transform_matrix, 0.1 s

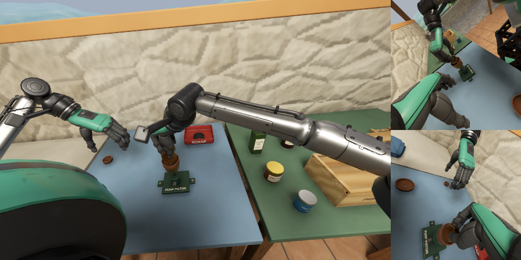R 327 322 988, 0 0 -100, 8 100 0, 10, tips 15 31 124, 21 53 126, 4 58 125, -13 51 122, -28 52 109. L 242 495 1000, 0 -1 -100, -60 80 0, 87, tips 15 4 125, 21 -97 125, 4 -98 125, -12 -98 122, -28 -98 106. Base. Camera 135 51 1301, 64 49 -60, 56 -83 -8
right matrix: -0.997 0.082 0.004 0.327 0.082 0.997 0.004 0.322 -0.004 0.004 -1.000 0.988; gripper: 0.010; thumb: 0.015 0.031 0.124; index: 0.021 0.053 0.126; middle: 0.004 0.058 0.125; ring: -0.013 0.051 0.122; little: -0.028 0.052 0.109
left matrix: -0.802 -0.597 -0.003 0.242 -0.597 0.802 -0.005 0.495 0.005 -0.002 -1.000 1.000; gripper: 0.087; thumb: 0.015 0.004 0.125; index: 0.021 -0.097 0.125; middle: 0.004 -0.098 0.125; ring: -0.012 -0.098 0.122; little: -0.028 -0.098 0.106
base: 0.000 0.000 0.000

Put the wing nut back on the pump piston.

right matrix: -0.997 0.082 0.004 0.328 0.082 0.997 0.004 0.321 -0.004 0.005 -1.000 0.987; gripper: 0.000; thumb: 0.013 0.049 0.118; index: 0.021 0.049 0.124; middle: 0.004 0.047 0.120; ring: -0.012 0.048 0.120
